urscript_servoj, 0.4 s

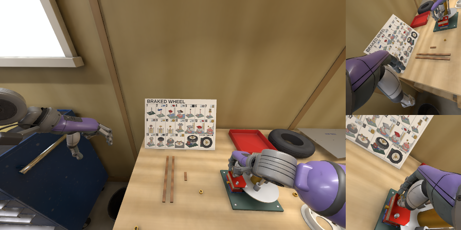R joints 59 68 -57 129 31 -72 69, 440 -246 915, 1 1 -100, 99 -12 0, 9, tips 14 33 125, 23 58 125, 6 56 125, -11 43 56. L joints 64 81 -32 121 95 -66 -10, 422 270 1068, 0 0 -100, -70 71 0, 75, tips 15 -2 125, 24 -92 126, 7 -92 126, -10 -40 66. Torso joints 465. Base. Head 1 33. Camera 160 2 1373, 84 2 -54, 2 -100 0
servoj([1.0359, 1.1846, -0.9915, 2.2543, 0.5484, -1.2624, 1.2057]) # right
rq_move(232) # right
set_thumb([0.014, 0.033, 0.125]) # right
set_index([0.023, 0.058, 0.125]) # right
set_middle([0.006, 0.056, 0.125]) # right
set_ring([-0.011, 0.043, 0.056]) # right
servoj([1.1093, 1.4127, -0.5504, 2.1102, 1.6661, -1.1475, -0.1691]) # left
rq_move(57) # left
set_thumb([0.015, -0.002, 0.125]) # left
set_index([0.024, -0.092, 0.126]) # left
set_middle([0.007, -0.092, 0.126]) # left
set_ring([-0.010, -0.040, 0.066]) # left
set_torso([0.465])
set_base([0.000, 0.000, 0.0000])
set_head([0.0200, 0.5728])

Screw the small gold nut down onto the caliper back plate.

servoj([1.0973, 1.3106, -1.0370, 2.1114, 1.0309, -0.7965, 0.3532]) # right
rq_move(212) # right
set_thumb([0.015, 0.031, 0.125]) # right
set_index([0.023, 0.062, 0.125]) # right
set_middle([0.006, 0.060, 0.125]) # right
set_ring([-0.011, 0.043, 0.055]) # right
servoj([1.1086, 1.4130, -0.5505, 2.1090, 1.6669, -1.1470, -0.1707]) # left
rq_move(58) # left
set_middle([0.006, -0.092, 0.126]) # left
set_ring([-0.010, -0.040, 0.065]) # left
set_base([0.000, 0.000, -0.0001])
set_head([0.0220, 0.5703])
